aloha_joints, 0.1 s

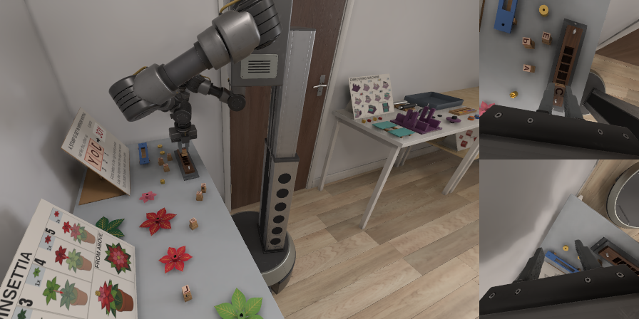R joints -5 6 4 127 12 -105 -75, 406 -331 987, 30 -6 -95, -83 47 -29, 60. L joints 63 8 -111 107 -55 -40 -73, 341 -14 916, 12 -28 -95, -95 -32 -2, 19. Torso joints 940. Base. Camera 194 921 1441, -10 -84 -54, -99 11 1
[1.106, 0.135, -1.931, 1.866, -0.962, -0.700, -1.281, 0.17, -0.091, 0.097, 0.069, 2.215, 0.211, -1.828, -1.314, 0.55, 0.940, 0.000, 0.000, 0.000]

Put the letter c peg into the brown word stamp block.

[1.063, 0.125, -1.939, 1.793, -0.855, -0.677, -1.430, 0.00, -0.091, 0.097, 0.067, 2.215, 0.210, -1.828, -1.311, 0.55, 0.940, 0.000, 0.000, 0.000]
